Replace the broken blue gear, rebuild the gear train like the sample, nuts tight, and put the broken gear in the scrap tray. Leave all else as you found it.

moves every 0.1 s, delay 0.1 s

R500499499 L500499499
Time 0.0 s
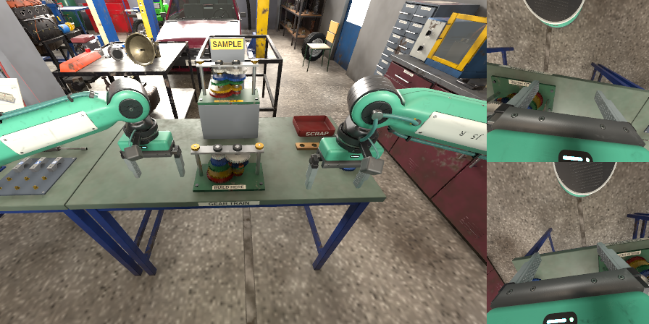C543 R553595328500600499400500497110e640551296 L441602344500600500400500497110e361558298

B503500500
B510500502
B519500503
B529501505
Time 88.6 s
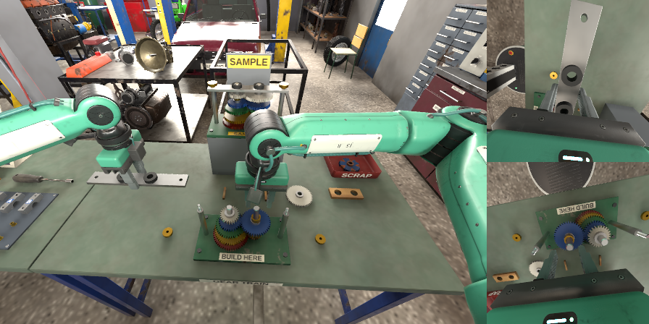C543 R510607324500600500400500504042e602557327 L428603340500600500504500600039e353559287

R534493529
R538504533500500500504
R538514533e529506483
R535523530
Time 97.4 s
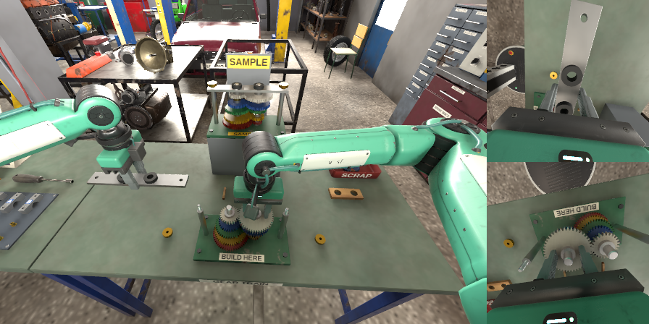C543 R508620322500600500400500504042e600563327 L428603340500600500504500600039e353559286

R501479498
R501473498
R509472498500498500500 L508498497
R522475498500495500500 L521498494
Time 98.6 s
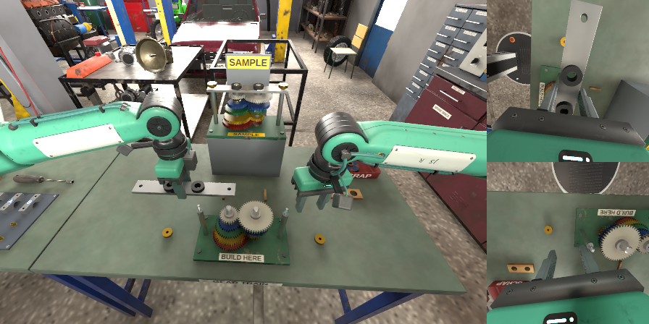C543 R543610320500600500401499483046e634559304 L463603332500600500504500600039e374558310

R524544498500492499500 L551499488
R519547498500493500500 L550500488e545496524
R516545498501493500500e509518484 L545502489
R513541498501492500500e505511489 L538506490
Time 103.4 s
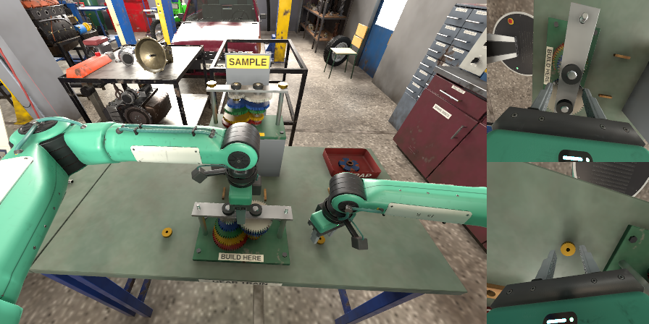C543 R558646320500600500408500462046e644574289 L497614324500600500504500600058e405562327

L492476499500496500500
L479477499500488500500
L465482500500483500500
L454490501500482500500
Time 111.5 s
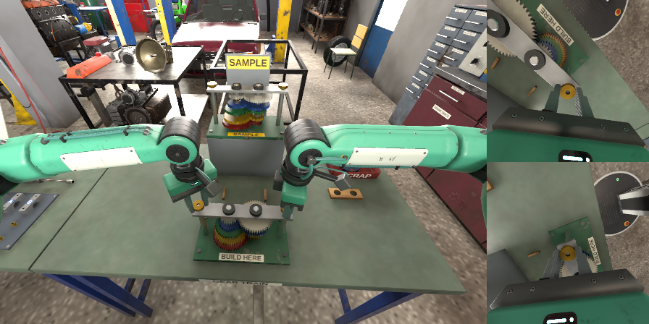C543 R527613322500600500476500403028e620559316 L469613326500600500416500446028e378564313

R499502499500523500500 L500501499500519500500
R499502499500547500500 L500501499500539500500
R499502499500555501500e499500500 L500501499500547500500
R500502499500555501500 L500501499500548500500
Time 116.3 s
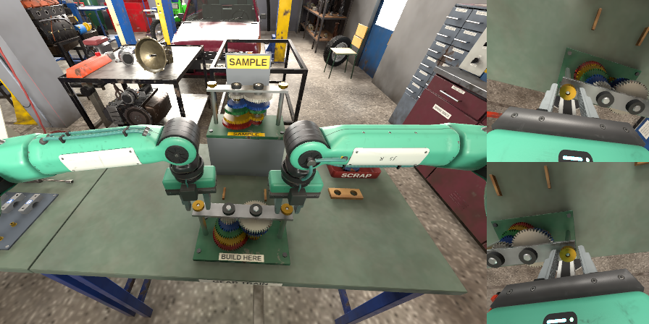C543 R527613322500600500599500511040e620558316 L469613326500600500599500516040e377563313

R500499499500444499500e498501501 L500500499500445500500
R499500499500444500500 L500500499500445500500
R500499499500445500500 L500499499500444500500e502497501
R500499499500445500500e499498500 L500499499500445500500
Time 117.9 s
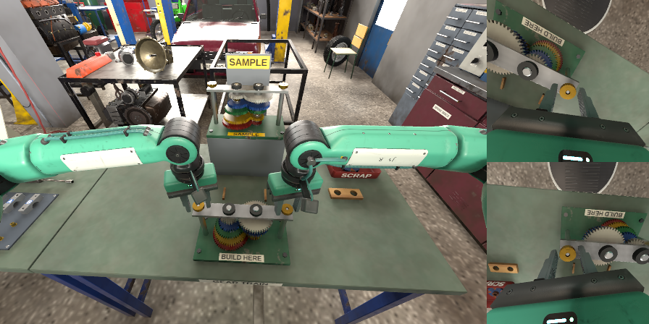C543 R527614322500600499405499470040e620559316 L469613326500600500406499465040e378564313

R500499499501445499500 L500500499500444500500
R500499499500445500500 L500500499500445500500
R500499499500448500500 L500499499501449500500e499498500
R500499499500468499500e499497501 L501499499501468500500
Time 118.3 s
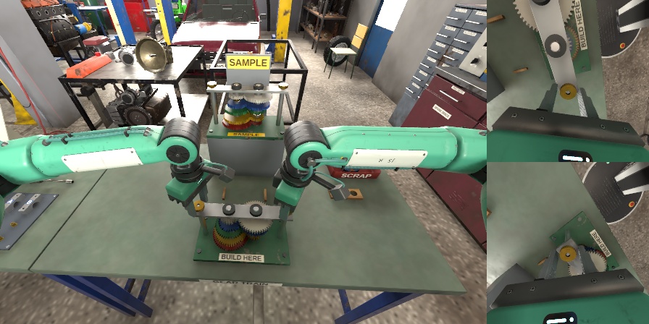C543 R527614322500600500458499409040e620560316 L469613326500600499463499407040e378565313

R500499499500489499500 L500499498
R500499499500498500500 L500499498500498499500
R500500498500500500460 L500499499500500500460
hold
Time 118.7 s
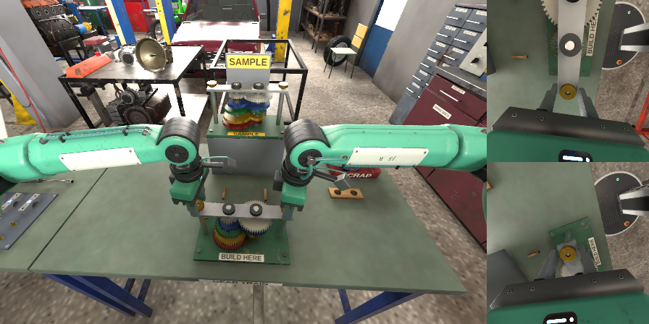C543 R527613322500600499476499403040e620559316 L469613326500600500482500402040e378563313

R500499499
hold
R500499499500504500500 L500499499500504500500
R500499499500523500500 L500499499500523500500
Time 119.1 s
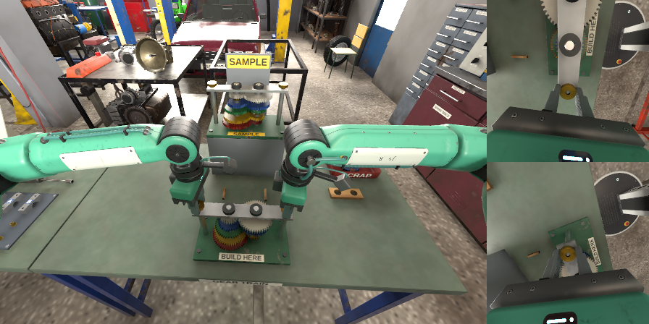C543 R527613322500600499475500403029e620559316 L469613326500600500481500402029e378563313

R500499499500544501500 L500500499500544500500
R500499499500553501500 L500500499500553500500
R500499499500555500500 L500500499500555500500
R500499499500555500500e498498501 L500500499500555500500e500498500
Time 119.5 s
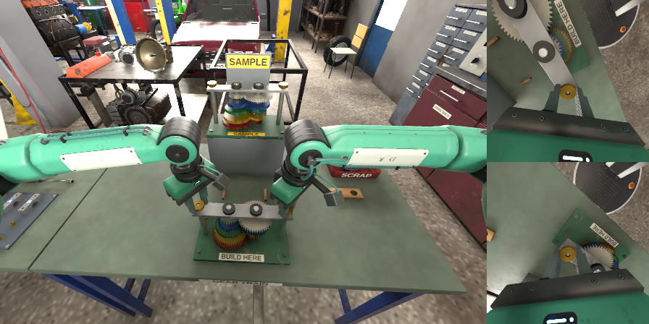C543 R527613322500600500422500437029e620559316 L469613326500600500426500433029e378564313

R500499499500555501500 L500500499500555500500
R500499499500556501500 L500500499500556500500
R500499499500556501500e499500500 L500500499500556500500
R500499499500555501500 L500500499500555500500
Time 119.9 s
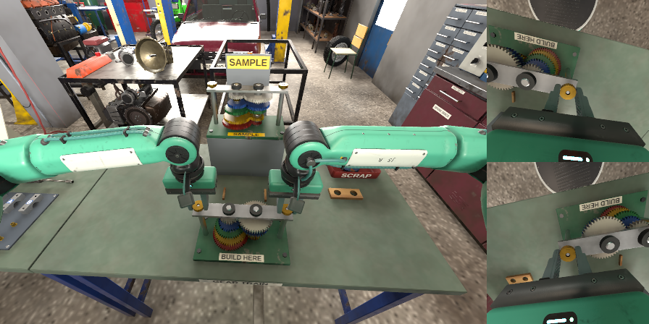C543 R527614322500600500401500516029e620560316 L469613326500600500401500511029e378564313

R500499499500555501500 L500500499500555500500
R500499499500555501500e501499499 L500500499500555500500
R500499499500555501500 L500500499500555500500e499498500
R500499499500556501500 L500500499500556500500
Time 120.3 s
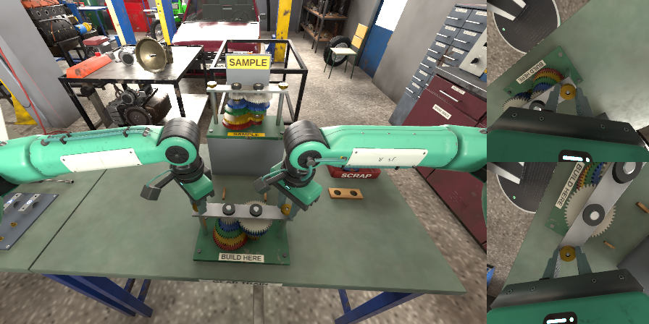C543 R527613322500600499445501584029e620559316 L469613326500600500441500581029e378564313

R500499499501556501500 L500500499500556500500
R500499499501555500500e498498501 L500500499500555500500
R500499499500555500500 L500500499500555500500
R500499499500555500500 L500500499500555500500
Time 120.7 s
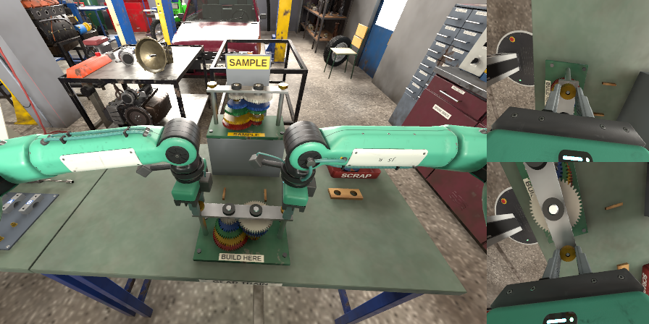C543 R527614322500600499525500597028e620560316 L469614326500600500520500598029e377565313

R500499499500555500500e501500500 L500500499500555500500
R500499499500556501500 L500500499500556500500
R500499499500556501500 L500500499500556500500
R500499499500555500500e499498500 L500500499500555500500e500498500
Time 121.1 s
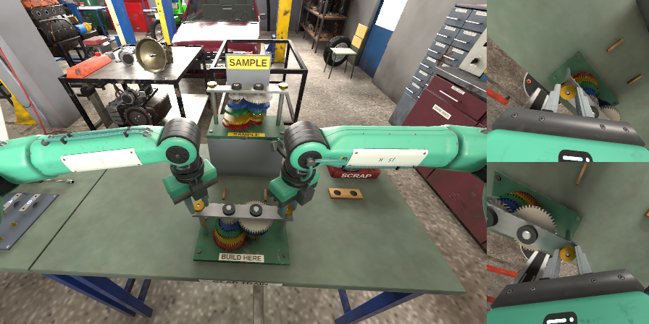C543 R527614322500600500589500546028e620559316 L469613326500600500586500550029e378564313

R500499499500555500500 L500500499500555500500
R500499499500555501500 L500500499500555500500
R500499499500555501500e499500500 L500500499500555500500
R500499499500556501500 L500500499501555500500
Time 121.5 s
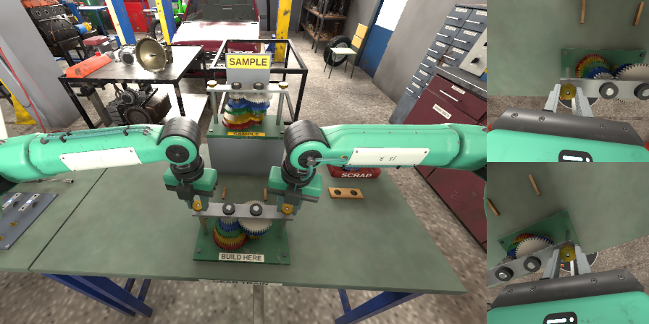C543 R527613322500600500594500465028e620558316 L469613326500600499595500470029e378564313

R500499499500556501500e500498499 L500500499500555500500
R500499499500555501500 L500500499500556500500e499500500
R500499499500551500500 L500500499500552500500
R500499499500532500500 L500500499500532500500
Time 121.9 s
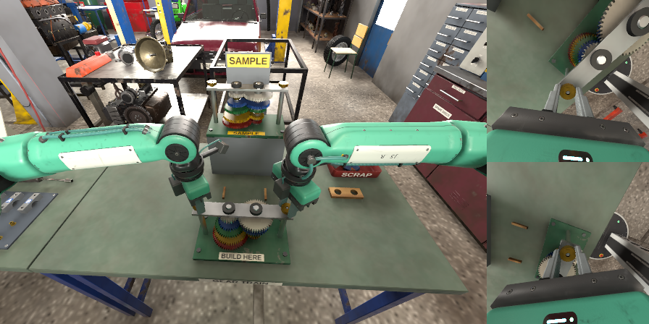C543 R527613322500600500538500407028e620556316 L469613326500600500542500409029e378563313

R500499499500512500500 L500500499500511500500
L500500499500502500500
hold
hold
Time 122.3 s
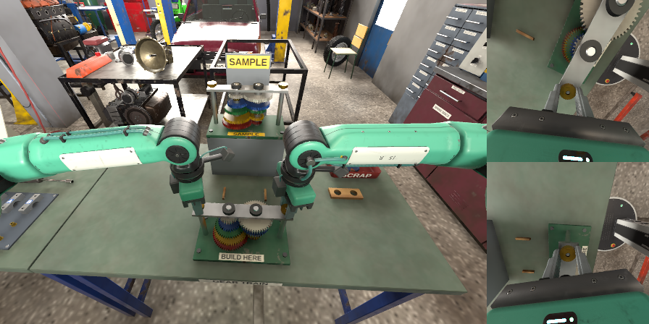C543 R527613322500600499519499402028e620557316 L469613326500600500524500403029e378563313

R500499499500500500512 L500500499500499500511
hold
hold
hold
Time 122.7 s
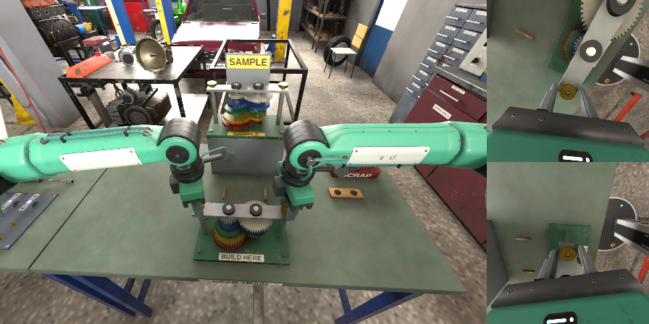C543 R527613322500600499519499402040e620556316 L469613326500600500525500403040e378563313

R500500499501496500500 L500498499500496500500
R500500499501476500500 L500498499500477500500
R500499499500456500500 L500499499500456500500
R500499499500447500500 L500500499500447500500
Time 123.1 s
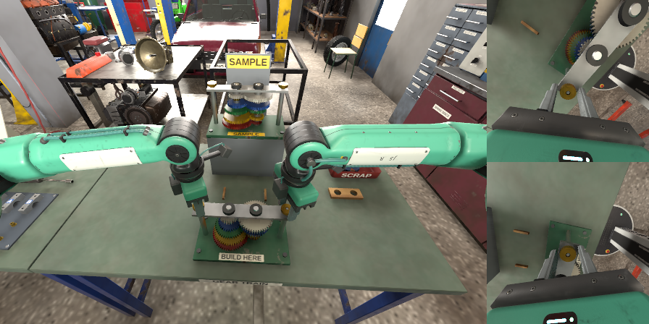C543 R527614322500600500542500409040e620557316 L469613326500600499547500412040e378563313

R500500499500445499500 L500500499500445500500
R500499499500445499500e498498501 L500499499500445500500e500499500
R499499499500445500500 L500499499500445500500
R500499499500445500500 L500499499500445500500
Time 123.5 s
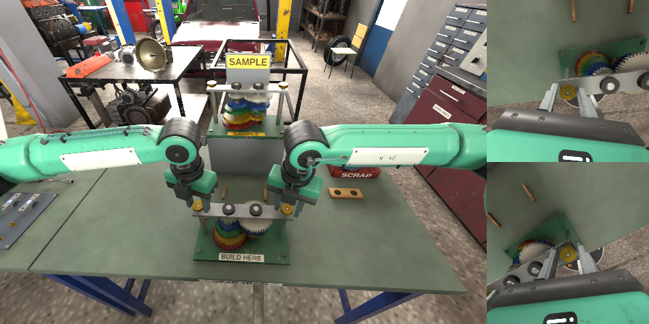C543 R527613322500600500595500469040e620557316 L469613326500600499597500475040e377564313

R500500498500444500500 L500499499500444500500
R500499499501445500500 L500499499500445501500e501498501
R500499499501445500500 L500500499500445501500
R500499499500445500500e499500500 L500499499500445500500
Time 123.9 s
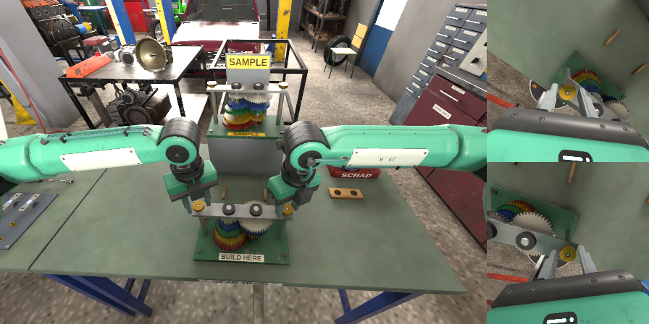C543 R527614322500600500586500550040e620559316 L469613326500600500584500555040e378564313

R500500499500445499500 L500499499500445500500
R500499499500445499500 L499499499500445500500
R500499499500444500500e499501500 L500500499500444500500
R500499499500444500500 L500500499500444500500
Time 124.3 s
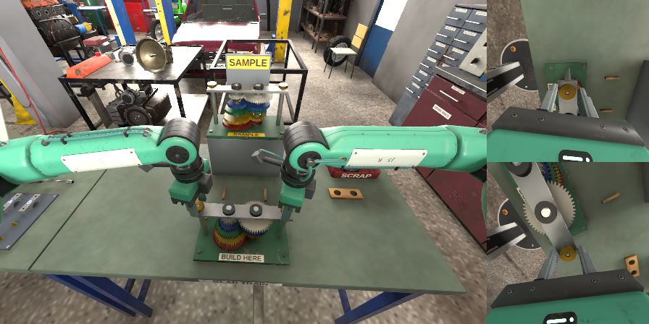C543 R527614322500600499521500598040e620559316 L469614326500600500515500599040e378565313

R500500499500445500500 L500499498500445500500e500499500
R500500499500445500500 L500499498500445500500
R500499499500445500500e500499500 L500499499500445500500e499501500
R500499499500445499500 L500499499500445500500
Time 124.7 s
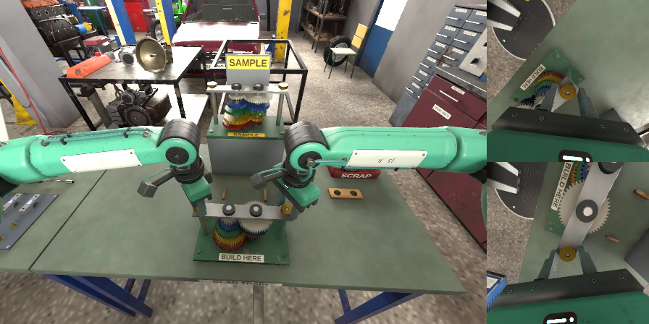C543 R527614322500600499441500581040e620560316 L469614326500600500437500578040e377564313

R500499499501445499500 L500499499500445500500
R499499499500445500500 L500499499500445500500e499500500
R500499498500444500500 L500499499500444500500
R500499499500444500500 L500499499500444500500
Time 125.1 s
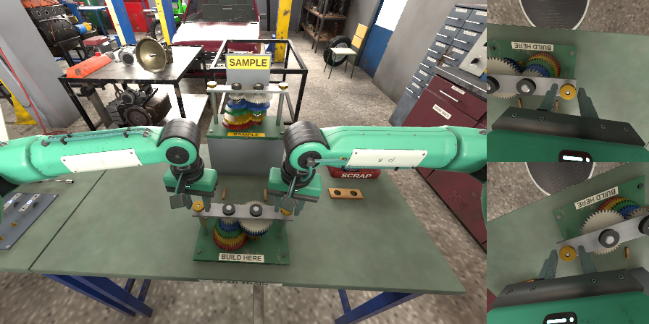C543 R527614322500600499401500511040e620560316 L469613326500600500400500505040e378565313

R500500499500445499500e498499501 L500500499500445500500e499499500
R500500499500445499500 L500499499500445500500
R500499499501445500500 L500499499500445500500
R500499499501445500500 L500500499500445500500
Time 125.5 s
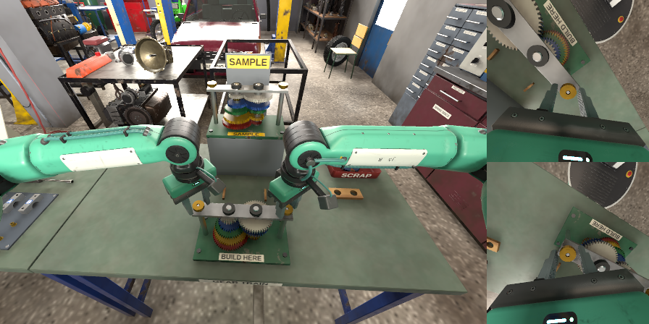C543 R527614322500600499425500433040e620559316 L469613326500600500429500429040e378564313

R500499499500449499500e499500502 L500500499500449500500
R500499499500468499500 L500499499500468500500
R500499499500488500500 L500499499500488500500
hold
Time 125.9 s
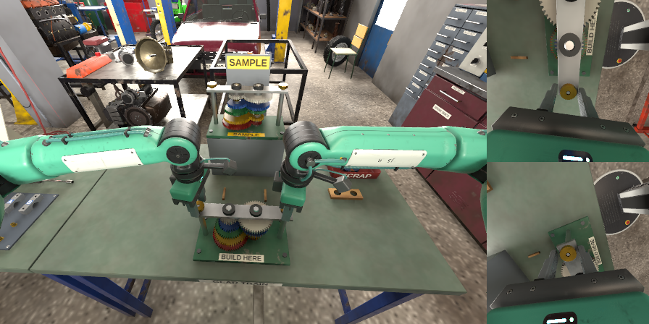C543 R527614322500600500476500403040e620560316 L469614326500600499481499402040e378565313

R500499499500501500460 L500499499501500500460
hold
hold
hold
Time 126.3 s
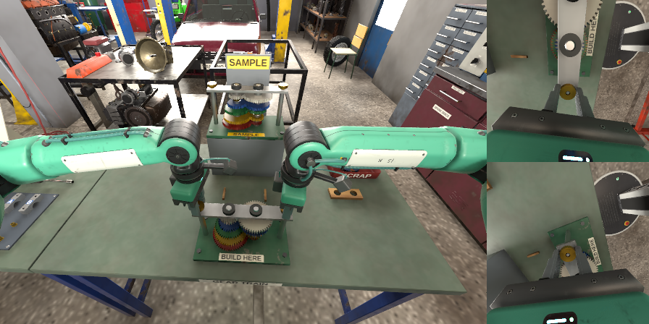C543 R527614322500600499476499403029e620560316 L469614326500600500482500402029e378565313

R500499499500504500500 L500499499500504500500
R500499499500523500500 L500499499500524500500
R500499499500543500500 L500499499500544500500
R500499499500553500500e501498500 L500499499500553500500e499497500
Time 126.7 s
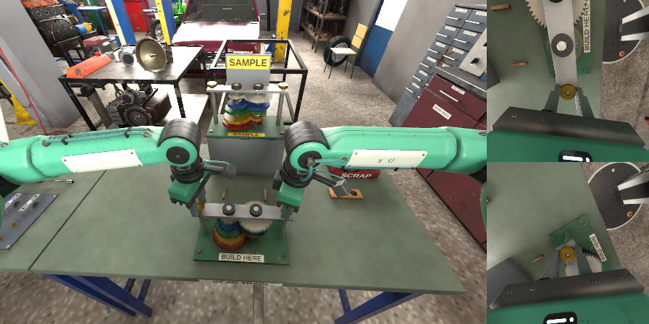C543 R527614322500600499454499411029e620560316 L469614326500600500458500409029e378565313

R500499499500555500500 L500499499500555500500
R500499499500555500500 L500499499500555500500
R500499499500556501500 L500499500500556500500
R500499499501556501500e499499500 L500499500500556500500
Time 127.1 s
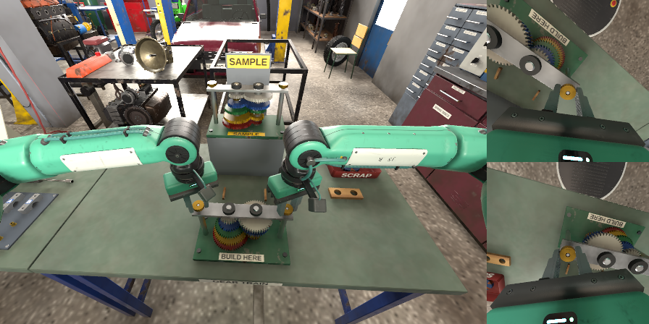C543 R527613322500600499403500474029e620559316 L469613326500600500405500469029e378564313

R500499499500555501500 L500499500500555500500
R500499499500555501500e499499500 L500499500500555500500
R500499499500555501500 L500499500500555500500
R500499499500555501500e501499499 L500499500500555500500
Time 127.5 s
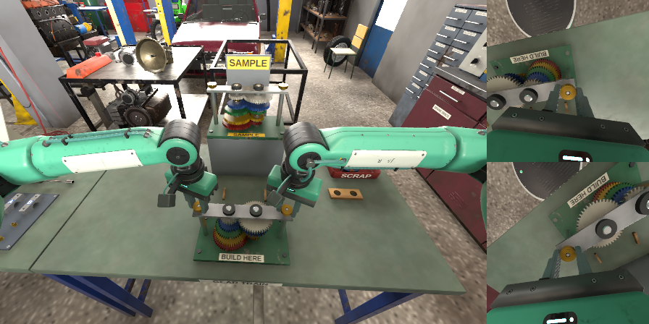C543 R527614322500600500416500554029e620560316 L469614326500600500413500550029e378565313

R500499499500556501500 L500499499500555500500e499499500
R500499499500556501500 L500499499500556500500
R500499499501555501500 L500499499500556500500
R500499499501555500500 L500499499500555500500e499498500
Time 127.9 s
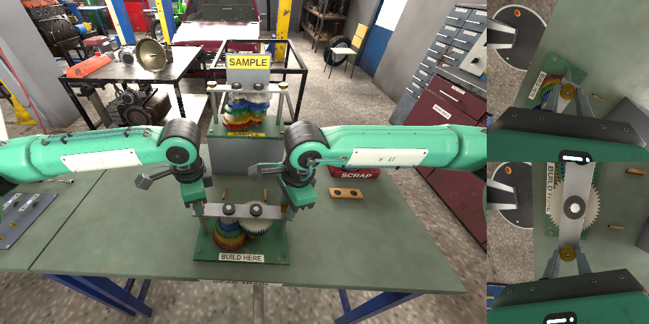C543 R527614322500600499484501599029e620558316 L469613326500600500479500598029e378564313

R500500499500555500500 L500499499500555500500
R500500499500555501500e499499500 L500499499500555500500
R500500499500556501500 L500499499500555500500
R500500499500556500500 L500499499500555500500
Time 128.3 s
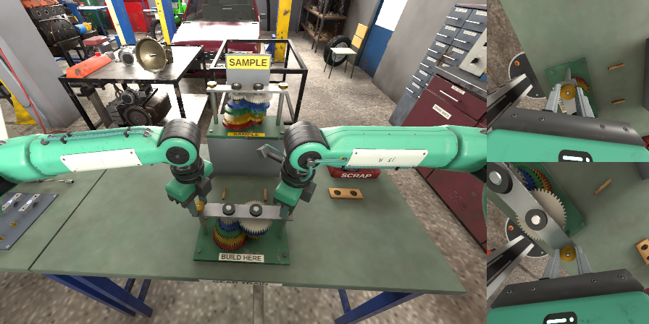C543 R527615322500600500562500578029e620560316 L469614326500600500558500581029e378564313

R500500499500555500500e499499501 L500499499500556500500e501502501
R500500499500555500500 L500499499500556500500
R500500499500555501500 L500499499500555500500
R500500499500556501500 L500499499500555500500
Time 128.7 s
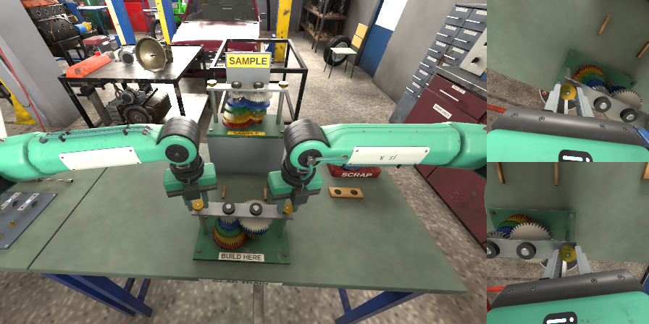C543 R527613322500600500600500506029e620557316 L469613326500600500599500511029e378563313

R500500499500556501500e500498500 L500499499500555500500e499497500
R500500499500555501500 L500499499500555500500
R500500499500555501500 L500499499500556500500
R500500499500555501500 L500499499500556500500
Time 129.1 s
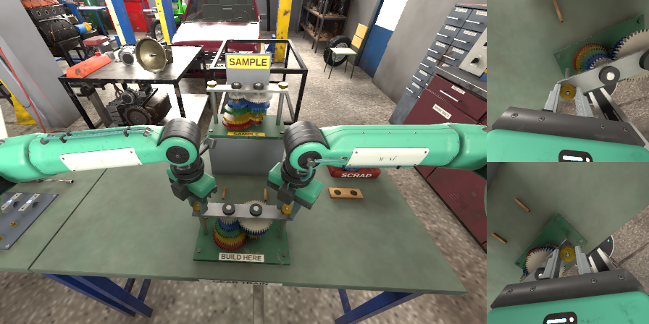C543 R527614322500600500571500430029e620557316 L469613326500600500575500434029e378563313

R500500499500551501500e499500500 L500499499500551500500
R500499499500532500500 L500499499500532500500
R500499499500512500500
hold
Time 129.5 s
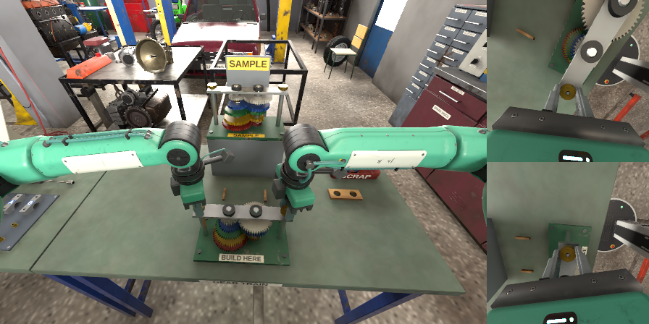C543 R527615322500600500520500402029e620559316 L469615326500600500525500403029e378565313

L500499499500500500500
R500499499500500500512 L500499499500500500511
hold
hold
